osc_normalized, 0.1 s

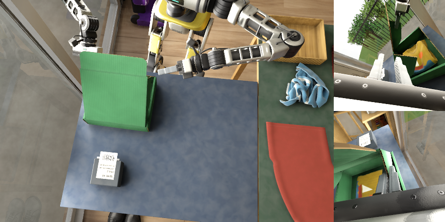R 516 -217 212, 81 18 -56, 16 -98 -9, 2. L 423 96 310, 46 -84 -29, -50 3 -86, 25. Base. Camera 819 286 1220, -27 -12 -96, -39 92 0

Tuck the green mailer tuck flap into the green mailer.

[0.000, 0.000, 0.000, 0.000, 0.000, 0.000, 1.00, -0.010, -0.017, 0.007, -0.084, 0.054, -0.026, 0.54, 0.000, 0.000, 0.000]
